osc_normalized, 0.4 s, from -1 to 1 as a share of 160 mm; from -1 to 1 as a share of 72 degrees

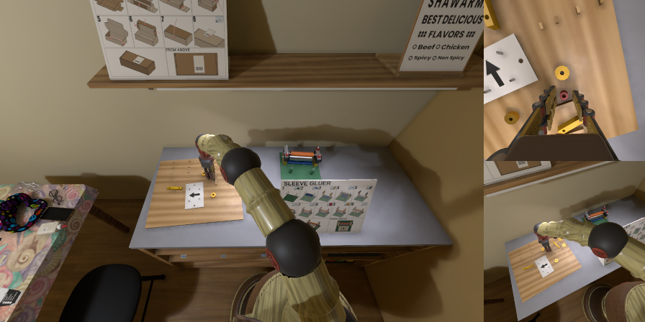R 595 521 33, 1 0 -100, 100 0 1, 36. Base. Camera 53 216 931, 60 13 -79, 22 -98 0

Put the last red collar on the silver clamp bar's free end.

[-0.002, -0.001, -0.001, 0.000, 0.000, 0.000, 1.00, 0.000, 0.000, 0.000]
